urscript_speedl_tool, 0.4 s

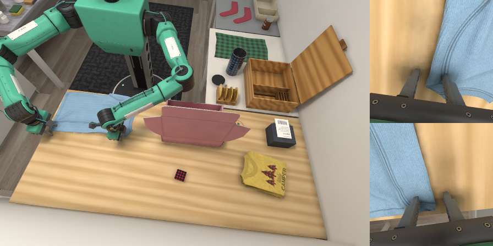R -640 874 386, 1 100 7, -11 7 -99, 44. L -281 874 366, 0 100 7, 11 -7 99, 43. Base. Camera 888, 6 89 46, 100 -7 0

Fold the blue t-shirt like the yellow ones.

speedl(in_tool([-0.001, -0.008, 0.003, 0.00, 0.00, 0.00]), a=5) # right
rq_move(185) # right
speedl(in_tool([0.001, 0.008, 0.002, 0.00, 0.00, 0.00]), a=5) # left
rq_move(185) # left
set_base([0.000, 0.000, 0.000])
